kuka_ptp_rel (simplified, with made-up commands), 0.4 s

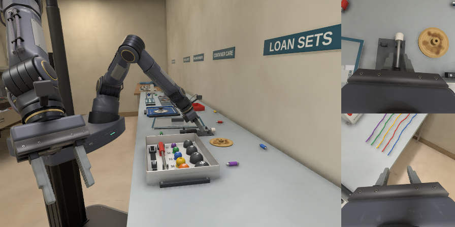R joints -10 26 -47 101 35 14 139, 533 -468 172, 57 -23 -79, -38 -93 0, 51. L joints -36 68 -68 107 108 21 112, 555 315 36, 50 26 -83, 47 -88 0, 26. Torso joints 526. Base. Camera 807 -670 366, -39 89 -24, 92 39 -3

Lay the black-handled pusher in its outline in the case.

L: PTP_REL {A1 0.64, A2 1.66, A3 0.20, A4 -0.29, A5 2.98, A6 0.67, A7 -1.92}
